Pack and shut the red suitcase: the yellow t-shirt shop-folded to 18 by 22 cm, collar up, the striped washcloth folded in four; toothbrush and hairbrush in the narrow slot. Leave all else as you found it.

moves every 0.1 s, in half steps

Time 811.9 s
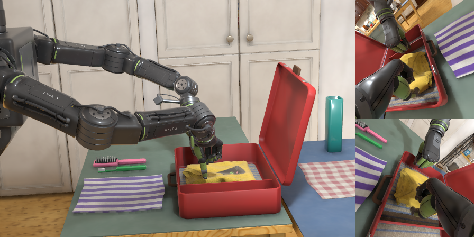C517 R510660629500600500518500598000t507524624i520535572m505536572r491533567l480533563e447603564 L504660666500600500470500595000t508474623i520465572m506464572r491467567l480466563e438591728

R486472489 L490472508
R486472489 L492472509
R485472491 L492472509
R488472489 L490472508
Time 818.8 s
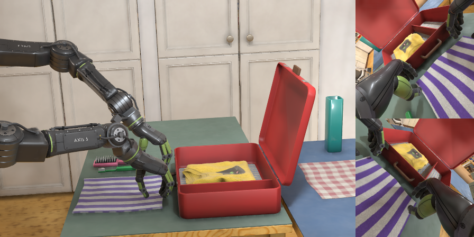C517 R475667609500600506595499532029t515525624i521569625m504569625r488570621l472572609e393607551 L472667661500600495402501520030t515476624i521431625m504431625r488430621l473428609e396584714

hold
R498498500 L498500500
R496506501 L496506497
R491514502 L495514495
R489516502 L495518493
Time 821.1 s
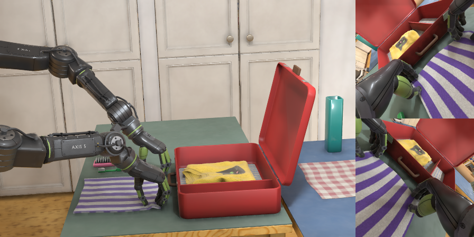C517 R473673609500600505595499532019t515529625i521564626m504564625r488565621l472566609e391610552 L471674660501600495402502520021t515472625i521435626m504436625r488435621l472434609e396588711

R494500499i500495500m500495500r500496500l500495500 L493502503t500494500i500506500m500505500r500504500l500505500
R494500499t500505500i500494500m500495500r500496500l500495500 L493502503t500493500i500507500m500505500r500504500l500505500
R494502497t500505500i500494500m500495500r500496500l500495500 Lt500493500i500507500m500505500r500504500l500505500
R494502497t500505500i500494500m500495500r500496500l500495500 L493502503t500493499i500507499m500505499r500504500l500505500
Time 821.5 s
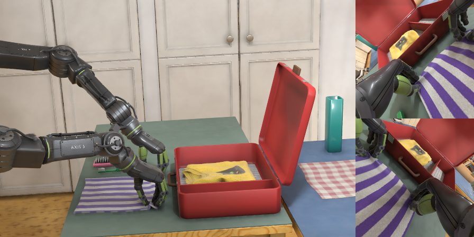C517 R472673609500600505595499532010t515533625i521558626m504559625r488561621l472560609e391610551 L471674660501600495402502520010t515467625i521442626m504442626r488440621l472440609e396588711

Rt500506500i500493500m500495500r500496500l500495500 Lt500492499i500508499m500506500r500504500l500505500
R494502497t500506499i500493499m500495499r500496500l501495500 L493502503t500492499i500507499m500505500r500505500l500505500
R494502497t500507499i500492498m500494499r500496500l501495500 Li500507499m500505500r500505500l500505500
R492502498t500508499i500495498m500494499r500495500l501495500 L493504505t500497499i500504499m500506499r500505500l500505500
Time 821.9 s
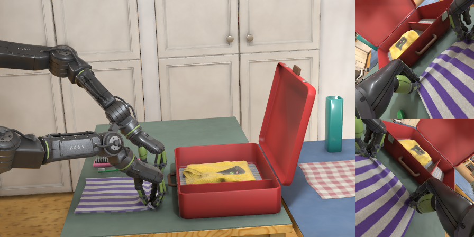C517 R472673609500600505595498532002t515537625i522553626m504554626r488556621l472554609e391610551 L470674660501600495402502520001t515462626i521446627m504446626r488445622l472446609e396588712

R492502498t500503499i499496499r500495500l500496500 L491504504m500507499r500505500l501504500
R492502498m500494499r500495500 Lt501482493i499512495m500505497r500506500
Rt501518494i498489496m500495497r500495500 Lt503467486i498519492m501507495
Rt503532486i498482492m500492495 Lt505457477i497524488m501510493
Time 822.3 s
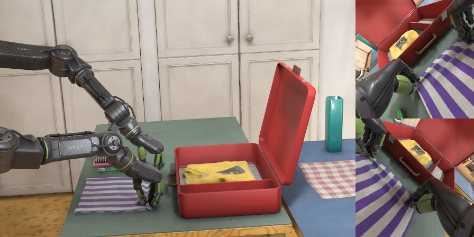C517 R471673609500600505595498532000t515536625i521552626m504551626r488549622l472549609e390610550 L469674660501600495402502520000t515462625i522448626m504449626r488452622l473451609e395588713

Rt505543478i498477489m501490494 Lt505459478
Rm501489494
hold
L495502503
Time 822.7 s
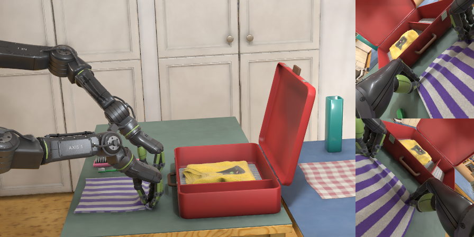C517 R471673609500600505595498532000t515540625i521552626m503552626r488547622l472549609e390610550 L469674660501600495402502520000t515460625i521448626m503450625r488453622l473451609e395588713

R496494497m501488494 L493494503
R494486497i498476488 L491486502
R494480497 L493480503
R494476497t506539478 L491476502
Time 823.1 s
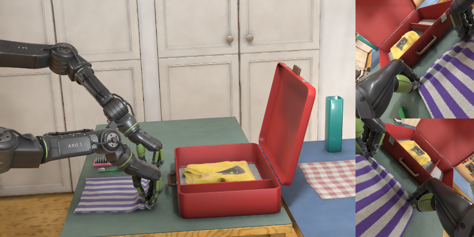C517 R470671609500600505595499532000t514541625i521552626m501551626r488547621l472549609e390610549 L469672660501600495402502520000t515460625i521448626m503450625r488453622l473451609e395586714

R494476499 L491476502
R494478501 L492478500
R490480500500500498500 L490480500
R486480497501500496500e497490485 L485480501500498498500
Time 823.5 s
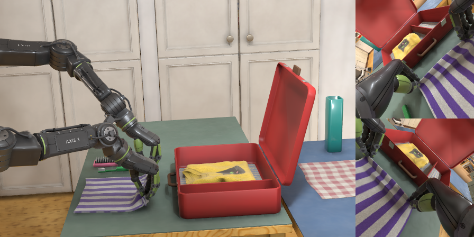C517 R469667609501600505595498532000t514541625i521552626m501551626r488547621l472549609e390608547 L467667660501600495402502520000t515460625i521448626m503450625r488453622l473451609e395583717

R482480497501502496500 L482480501501498496500
R482478499499502496500 L482480501501498494500
R482480499499500496500 L482480501499498494500
R484480501501500496500 L484480501e498488510
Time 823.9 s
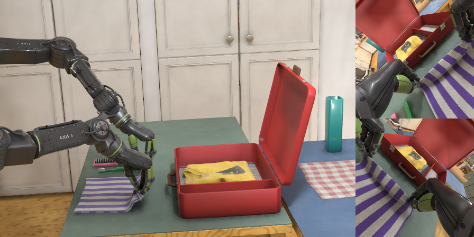C517 R466663609504600505595495531000t514541625i521552626m501551626r488547621l472549609e388607543 L464663660505600495402506518000t515460625i521447626m503450625r488453622l473451609e394582721

R484482499501502496500 L484480501501500496500
R482482499501502496500 L482482501501500494500
R478484498499502494500 L478484500501498494500
R474486497500500492500 L473486501501498494500
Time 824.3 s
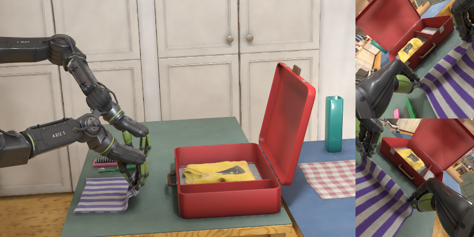C517 R462659608508599506595490529000t514541625i521552626m501551626r488547621l472549609e386607539 L460659660509599496402510517000t515460625i521447626m503450625r488453622l473451609e392580724

R472486499500500492500 L471488501500500492500
R472488499500502492500 L472488499500500492500
R472488499502502492500 L471490501502498492500
R472488497502502492500 L471488501502498492500
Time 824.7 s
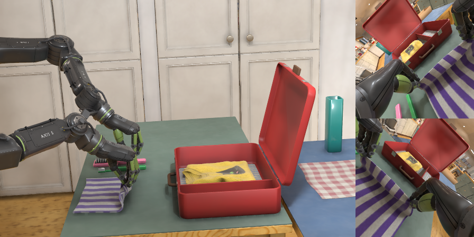C517 R456657608515599506595484528000t514541625i521552626m501551626r488547621l472549609e382608535 L454657659515599496403516517000t515460625i521447626m503450625r488453622l473451609e390581728

R470488496499502494500 L470488498500498492500e494500511
R472488499500500492500 L472490499500498492500
R472494499500500492500 L471494501502498492500
R472500499502502492500 L471500501502500492500
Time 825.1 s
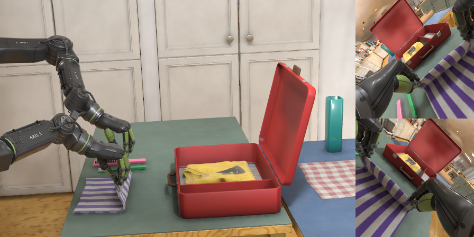C517 R450655608521598506594478528000t514541625i521552626m501551626r488547621l472549609e378610532 L448655659521598497404522516000t515459625i521447626m503450625r488453622l473451609e389582730

R472502497502502492500 L472504499500500492500
R472502497500500490500e482506486 L472504499500498492500
R472504499500500490500e484506489 L471504501500498490500
R472504499502502492500 L473502501500498490500
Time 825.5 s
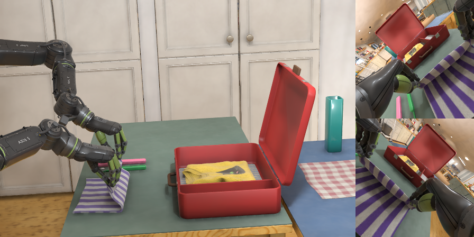C517 R445656607528596507592472527000t514541625i521552626m501551626r488547621l472549609e374612529 L443656659528596496405528515000t515459625i521447626m503450625r488453622l473451609e387586732

R472504499502502492500 L473504501502498492500
R474502499500502490500 L474504499502498492500
R476506497500502490500 L474508499500500490500
R476512497500502492500 L476512499500500490500e496518499
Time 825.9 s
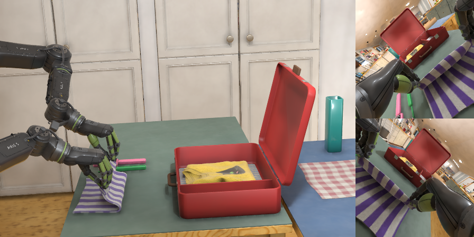C517 R440657607533594507591466525000t514541625i521552626m501551626r488547621l472549609e369614527 L438657658534594497407534514000t515459625i521447626m503450625r488453622l473451609e385590733

R476514497502502492500 L475516501500498492500e497518495
R478514498502502490500 L478514500500498490500
R478514498500502490500 L478514500500498490500
R480514500500502492500 L480514500502498492500
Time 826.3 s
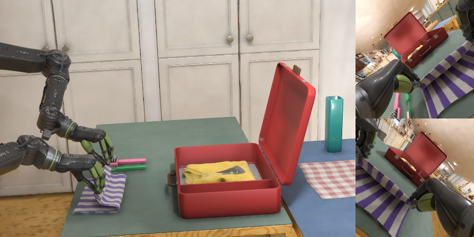C517 R436661607540591507588460524000t514541625i521552626m501551626r488547621l472549609e364618527 L434661658541591497409541513000t515459625i521447626m503450625r488453622l473451609e384595732

R488508500501500494500 L485508501
L494502501500500498500
R498498500
hold
hold
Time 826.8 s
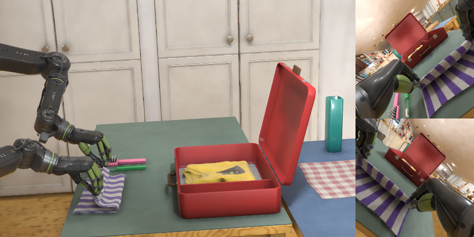C517 R434662607542590508587457524000t514541625i521552626m501551626r488547621l472549609e362619526 L432662658542591498410542513000t515459625i521447626m503450625r488453622l473451609e384597732

R494502501 L495502503500500498500
R487506502500500498500 L489506504
R483506503501500496500 L485508503501500496500
R483506503499500496500 L485506503
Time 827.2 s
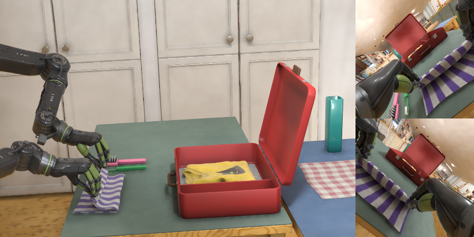C517 R432663607543590508587456523000t514541625i521552626m501551626r488547621l472549609e361620526 L430663658544590498411544513000t515459625i521447626m503450625r488453622l473451609e383598732

R485508501499500496500 L485508501501500496500
R487508502 L487508502
R485508501500500498500 L487508504501500496500
R485508501501500496500 L485508503499500496500
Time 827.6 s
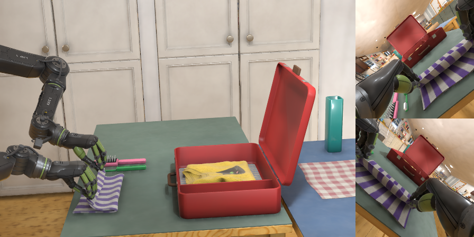C517 R430665607545589508586454524000t514541625i521552626m501551626r488547621l472549609e358622526 L428665658546589498412546513000t515459625i521447626m503450625r488453622l473451609e382601732

R484510501501502496500 L485510501499498496500e499510496
R484512499501502496500 L485510501e502510492
R486512499 L486512499500498498500
R486512499500502498500e494502499 L484512499500498498500
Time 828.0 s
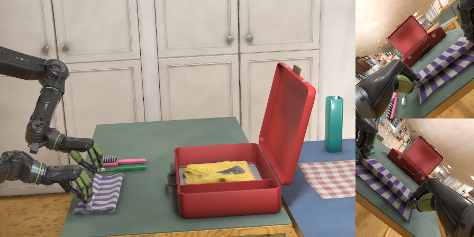C517 R427668607548588508585452522000t514541625i521552626m501551626r488547621l472549609e356624527 L425668658548588498413548512000t515459625i521447626m503450625r488453622l473451609e382603731

R486510499501502496500 L485510501499498496500
R486510499 L487510502
R490506500500500498500 L490508500
R496500499 L496500501500500498500
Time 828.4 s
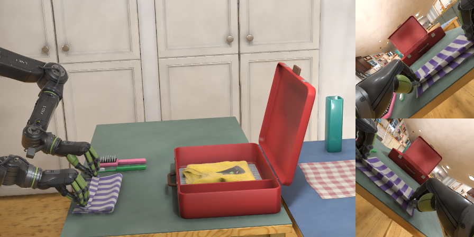C517 R424670607550586508584450521000t514541625i521552626m501551626r488547621l472549609e354625527 L423670658550587498414550511000t515459625i521447626m503450625r488453622l473451609e381606730

hold
hold
R496498499500500502500t506538479i497476489 L496498501500500502500t505462479i497524489m502509495
R492498498499500506500t504527487i499485493m503495496r499505501l499505501 L492498500501500506500t503473487i498515493m501503497r499494501l498495501
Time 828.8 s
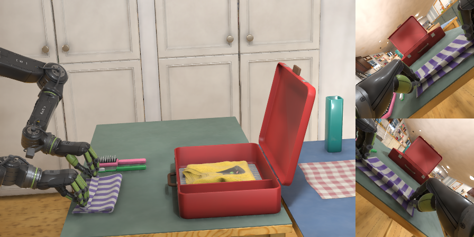C517 R424670607549587508584451522000t514541625i522552626m501551626r488547621l472549609e354625527 L422670658549587498414549511000t516459625i522448626m505449625r488453622l473451609e380606731

R490498498499500506500t502503497i499503499m502510501r499512501l498513501 L490498500501500506500t500497497i499496500m500490500r499486501l498486501
R490498500499500506500t500485500i499516501m502516500r499520501l500519500 L492498500499500506500t499515500i500486500m499482501r500483500l500479500
R490498500499500506500t500482500i497518500m501514500r500516500 L492498500499500506500t500519500i502484500m500483501r500483500
R490496500501500506500t500480500i498518498m501512499r501508499l501508499 L490496500499500506500t500520500i501484498m500487500r501489499l501491499
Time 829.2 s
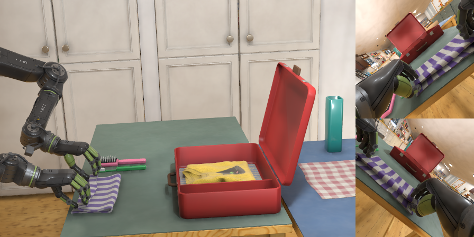C517 R422670607544589507587455522023t515528625i521566626m504566626r487566622l472567610e354624526 L420670658545589498411545511024t515472624i521433626m504432626r487434622l472430610e380605731

R489496502501500506500t500492500i499507499m500505500r501505499l501506499 L490498500499500506500t500508500i500494499m500496500r500494500l501496499
R492498500499500506500t500499500 L490498500501500506500t500501500
R492498500499500506500i500498500 L490498500501500506500i500502500m500501500r500499500l500499500
R490498500501500506500l500501500 L492498500499500506500
